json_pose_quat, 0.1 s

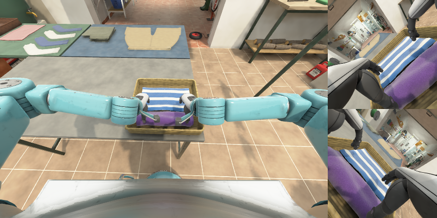R 429 -96 896, 9 1 -100, 99 13 9, 90, tips 15 -6 124, 21 100 125, 4 99 125. L 431 87 896, 9 0 -100, -100 4 -9, 90, tips 15 6 125, 21 -99 126, 4 -99 125. Base. Head 0 56. Camera 147 0 1330, 56 0 -83, 0 -100 0
{"right": {"position": [0.429, -0.096, 0.896], "rotation": [0.030, 0.657, 0.753, 0.035], "gripper": 0.090, "thumb": [0.015, -0.006, 0.124], "index": [0.021, 0.100, 0.125], "middle": [0.004, 0.099, 0.125]}, "left": {"position": [0.431, 0.087, 0.896], "rotation": [0.030, -0.693, 0.719, -0.031], "gripper": 0.090, "thumb": [0.015, 0.006, 0.125], "index": [0.021, -0.099, 0.126], "middle": [0.004, -0.099, 0.125]}, "base": [0.000, 0.000, 0.000], "head": [0.001, 0.979]}

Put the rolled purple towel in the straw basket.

{"right": {"position": [0.431, -0.100, 0.904], "rotation": [0.024, 0.660, 0.750, 0.029], "gripper": 0.092, "thumb": [0.015, -0.007, 0.124], "index": [0.021, 0.101, 0.125], "middle": [0.004, 0.101, 0.125]}, "left": {"position": [0.431, 0.092, 0.904], "rotation": [0.027, -0.690, 0.722, -0.028], "gripper": 0.094, "thumb": [0.015, 0.010, 0.124], "index": [0.021, -0.103, 0.126], "middle": [0.004, -0.103, 0.125]}, "head": [0.003, 0.977]}
